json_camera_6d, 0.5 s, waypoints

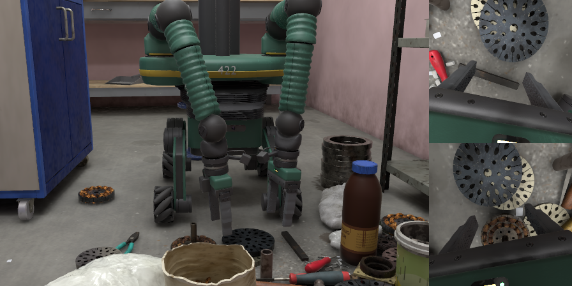R 17 215 1153, 8 96 26, 30 22 -93, 90. L 181 202 1203, -8 98 20, -30 -22 93, 90. Base. Camera 569, 0 -97 -23
{"right": {"position": [0.017, 0.215, 1.153], "rotation": [0.950, -0.156, 0.270, 0.301, 0.222, -0.928], "gripper": 0.090}, "left": {"position": [0.181, 0.202, 1.203], "rotation": [-0.950, -0.014, -0.313, -0.303, -0.220, 0.927], "gripper": 0.090}, "base": [0.000, 0.000, 0.000]}

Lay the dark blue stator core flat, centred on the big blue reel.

{"right": {"position": [0.021, 0.273, 1.180], "rotation": [0.951, -0.156, 0.267, 0.297, 0.220, -0.929], "gripper": 0.090}, "left": {"position": [0.167, 0.262, 1.224], "rotation": [-0.952, -0.014, -0.304, -0.295, -0.215, 0.931], "gripper": 0.090}, "base": [0.000, 0.000, 0.000]}
